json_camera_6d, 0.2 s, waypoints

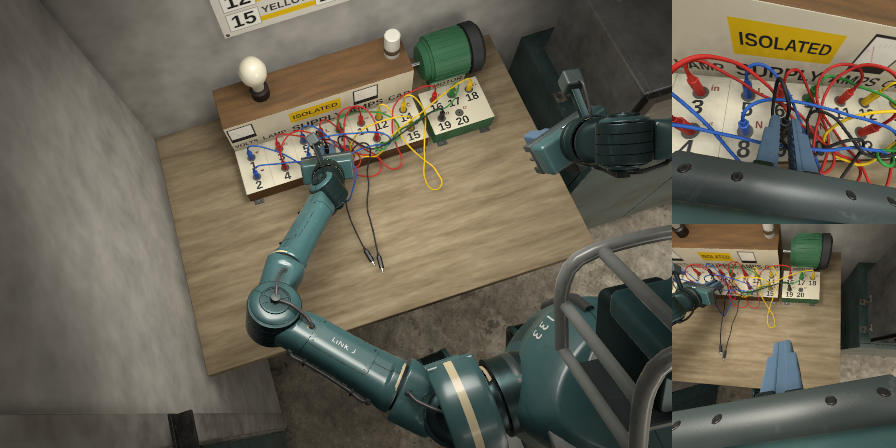R 318 -137 863, -17 -18 97, 83 -55 5, 0. L -21 -169 1243, -3 -50 86, 99 -13 -4, 11. Base. Camera 2051, -8 -33 -94
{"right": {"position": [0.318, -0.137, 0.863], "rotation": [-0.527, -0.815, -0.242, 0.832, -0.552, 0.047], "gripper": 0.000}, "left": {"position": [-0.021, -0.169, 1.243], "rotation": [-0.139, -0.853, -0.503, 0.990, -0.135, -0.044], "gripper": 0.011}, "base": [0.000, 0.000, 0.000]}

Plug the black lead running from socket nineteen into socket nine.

{"right": {"position": [0.316, -0.138, 0.864], "rotation": [-0.528, -0.815, -0.240, 0.832, -0.553, 0.047], "gripper": 0.000}, "left": {"position": [-0.021, -0.160, 1.261], "rotation": [-0.137, -0.866, -0.481, 0.990, -0.135, -0.039], "gripper": 0.000}, "base": [0.000, 0.000, 0.000]}
